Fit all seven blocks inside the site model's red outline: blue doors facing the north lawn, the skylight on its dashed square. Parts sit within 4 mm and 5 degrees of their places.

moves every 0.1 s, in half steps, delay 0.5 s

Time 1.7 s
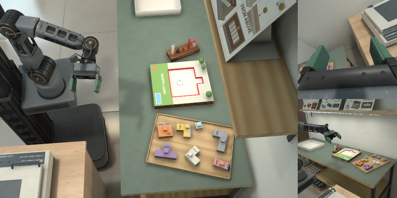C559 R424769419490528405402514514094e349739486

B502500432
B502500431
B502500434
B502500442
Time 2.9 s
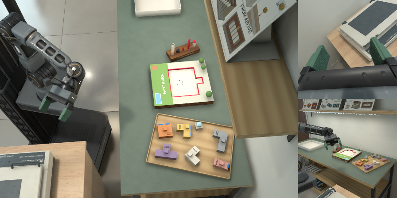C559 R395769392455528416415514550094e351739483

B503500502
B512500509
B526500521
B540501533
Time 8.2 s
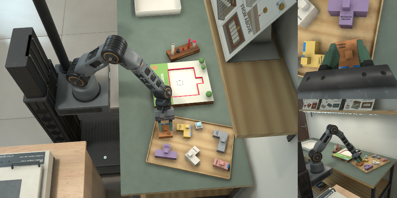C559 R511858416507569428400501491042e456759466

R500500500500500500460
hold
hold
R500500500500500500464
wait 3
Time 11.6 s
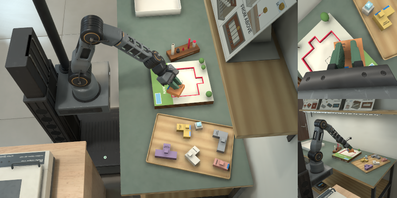C559 R530834471568567469458502409017e433744482

R501514573499468502500
R501520558497476503500
R500522537497484503500
R499520518499490504500
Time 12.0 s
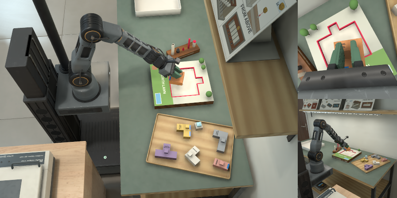C559 R532834486574566487481502402017e433744484

R498512506
R500504500499498502500
R500500500
hold
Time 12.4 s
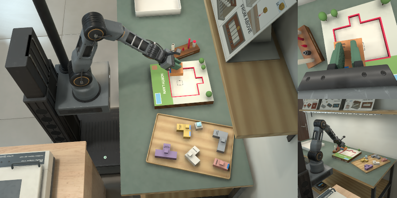C559 R532837502573568503504500400017e436745487

hold
R502510501
R503522503
R503530503
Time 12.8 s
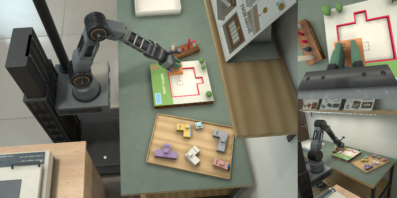C559 R532840505572569506508500400017e437746488

R501530502
R500528500
R500524500
R500520500
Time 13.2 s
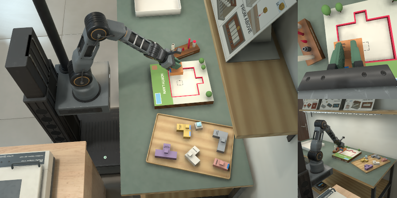C559 R532841505572569506508500400017e438746488

R500518500
R500514500
R501512498
R498510499
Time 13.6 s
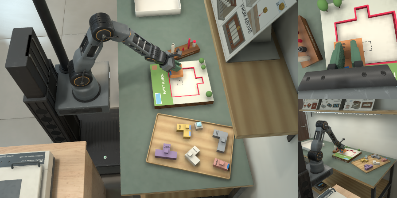C559 R532847505572569506508500400017e443749489

R498508501
R498506501
R498506499
hold
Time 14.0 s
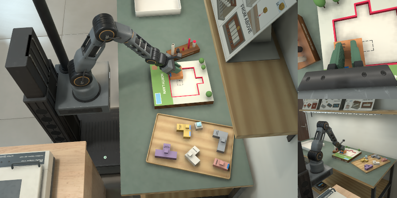C559 R533851505572569506508500400017e446751490

hold
R500500500
hold
R500500500500500500510
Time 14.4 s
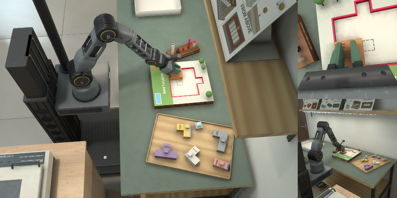C559 R532853505572569506508500400017e447751490

R500500500500500500509
hold
hold
hold
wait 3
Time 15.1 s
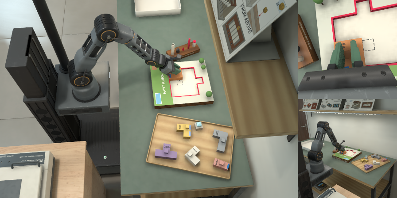C559 R532853505572569506508500400022e447751490

R500488500
R501474498
R501462488498498499500
R503460474495498503516
R504470447492498506500
R505482427491498510500
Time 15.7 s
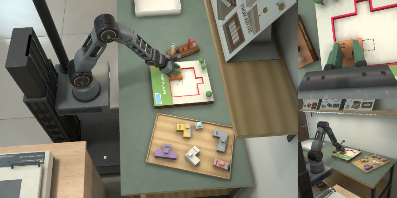C559 R532853505572570506508500400026e446751490

R506494415492498512500
R508500417494496513500
R505502435495494511500
R502502453498494506500
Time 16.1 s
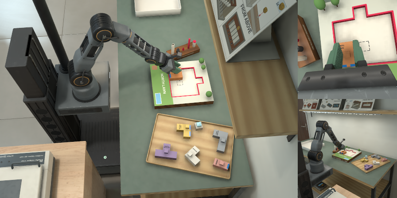C559 R532845501571570505510497400026e441748487

R502502463501496502500
R503502466504496501500
R504502464504494501500
R504502445504488501500
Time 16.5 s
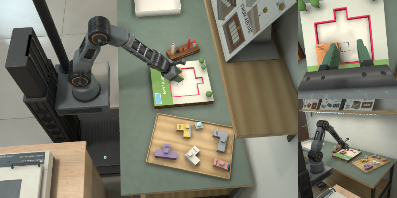C559 R534844484564577503512493401042e441747480

R509500420506484502500
R512500402507482498500
R511500397508480494500
R511498399509480490500
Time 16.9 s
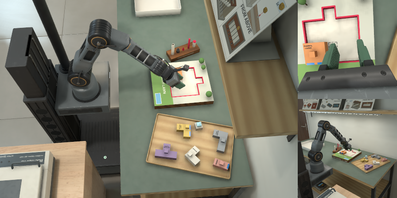C559 R534844476562579506516495401042e442748477

R513498398510480486500
R513498398508480486500
R513498398506482487500
R511498397505482489500
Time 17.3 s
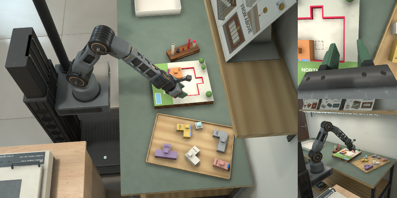C559 R536844461560578515526498403042e444750470

R511500397505484489500
R511500397505484491500
R511500397504484493500
R511504399502486494500
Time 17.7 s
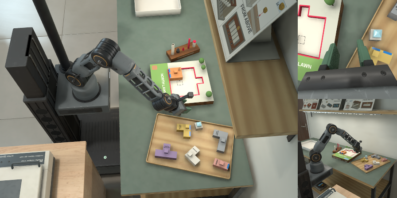C559 R538844439564571529541501409042e449756456

R510508403499488496500
R509514413499488498500
R507522427499490498500
R506530448498492499500
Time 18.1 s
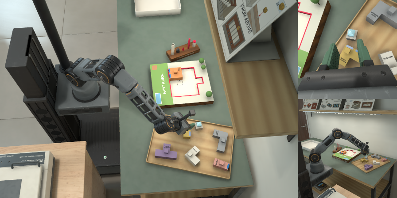C559 R540844414564565542554501416042e453770439

R506532464498492499500
R503528480500494500500
R500522492500496500500
R501512498
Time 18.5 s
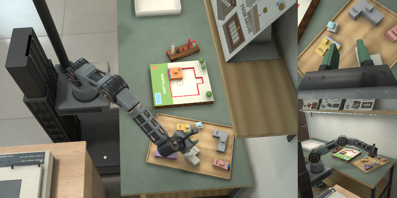C559 R542846395561564548562500421042e457789427

R500504500
hold
hold
hold
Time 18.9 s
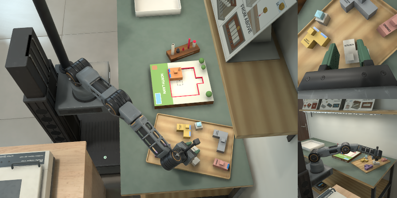C559 R543852388558564551566500425042e458802423

hold
hold
R502500499
hold
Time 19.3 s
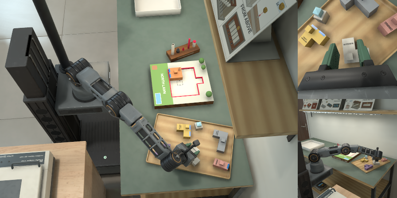C559 R542853388558564551566500425042e458803423

R500500500
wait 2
R496508499499498502500
R495516497499498504500
R495522497
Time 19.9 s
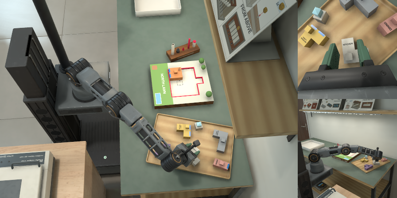C559 R543854387558564551566500425042e458804423

R496522499
R498518499
R500510500
R500504500
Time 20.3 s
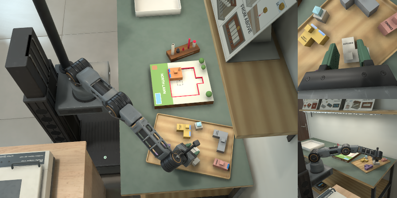C559 R542855387557565551567500426042e458804423

hold
R500500500500500500460
R500500500500500500460
R500500500500500500460
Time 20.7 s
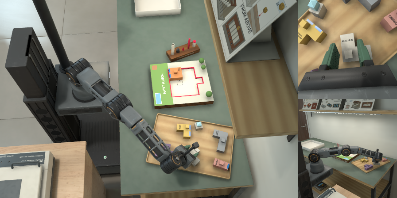C559 R542859387556565551567500426042e458807422

hold
R500500500500500500461
hold
hold
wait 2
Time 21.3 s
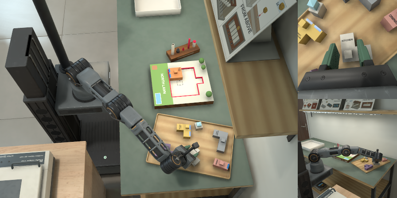C559 R542859387556565551567500426039e458807422

hold
R500488500
R500472500
R501452502500504500500
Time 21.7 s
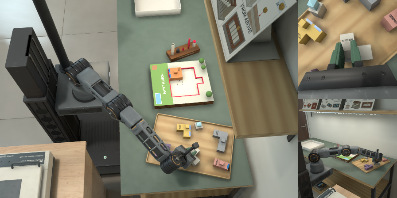C559 R542859387556565551567500426017e458807422

R502438507501506498500
R502426523501510498500
R503426544501512498500
R502438569500514500500
R502456585502514501500
R501472596501512502500
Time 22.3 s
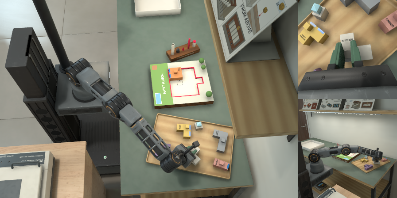C559 R542854387557565550566501425017e458802423

R502482602501512502500
R501490604499514504500
R501494604498514506500
R501498604498514506500
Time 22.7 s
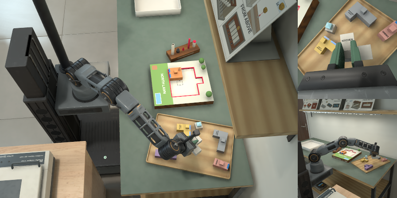C559 R542838398563564545558500418017e454776434

R501500604498516506500
R501500604496516507500
R502500602496516507500
R502502602496516507500
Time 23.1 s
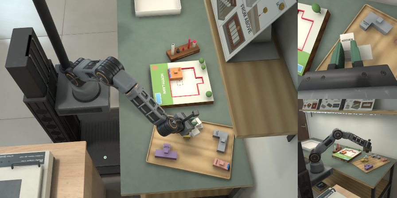C559 R543834420566565538549501413017e450761448

R500502601496516507500
R501500604497516505500
R501500604495516503500
R501500604496516501500
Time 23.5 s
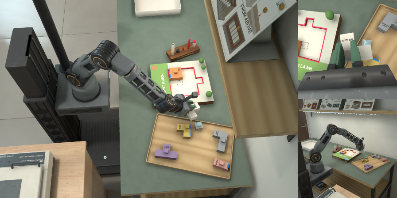C559 R544834440567568530540501408017e448754458

R501498604496514499500
R502498602499512496500
R503500602500512492500
R503502602503510490500
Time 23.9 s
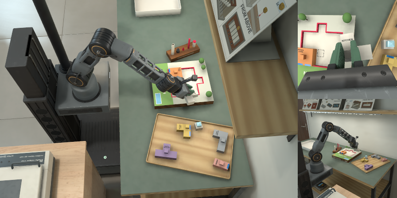C559 R544835462567572519528500404017e444750470

R503504598505508489500
R502510583505506489500
R503518565505504491500
R502522540505502495500
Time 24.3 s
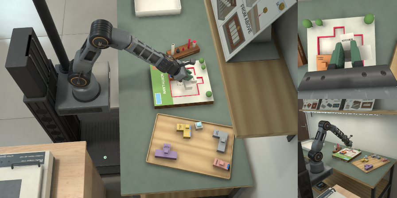C559 R545835485569572510517497402017e443748480

R501520519
R500512506502502501500
hold
hold
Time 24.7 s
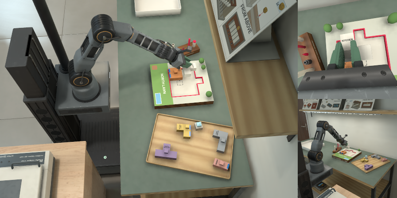C559 R545837507575565507510498401017e445750490

hold
R500506500
R498512499
R498520499
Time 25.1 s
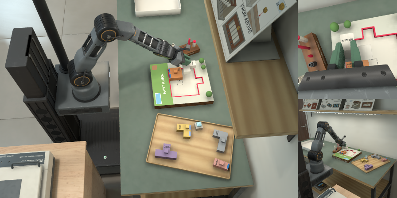C559 R546840511576564507509501400017e447752491

R498524499
R500528500498502499500
R500526500
R496522499
